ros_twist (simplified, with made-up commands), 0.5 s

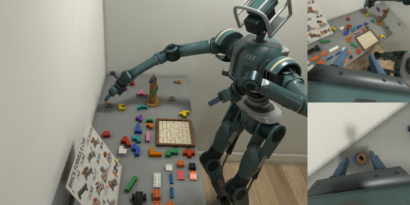R 649 -519 65, 38 -46 -80, -77 -64 0, 62. L 419 235 394, 24 -66 -71, -94 -34 0, 62. Base. Camera 1231 1304 1135, -38 -78 -50, -91 42 3

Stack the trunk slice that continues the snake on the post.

right_twist: {linear: {x: 0.005, y: -0.004, z: -0.014}, angular: {x: -0.03, y: -0.03, z: -0.12}}
right_gripper: {position: 0.062}
left_twist: {linear: {x: 0.000, y: 0.000, z: 0.000}, angular: {x: 0.00, y: 0.00, z: 0.00}}
left_gripper: {position: 0.062}
cmd_vel: {linear: {x: 0.000, y: 0.000}, angular: {z: 0.000}}
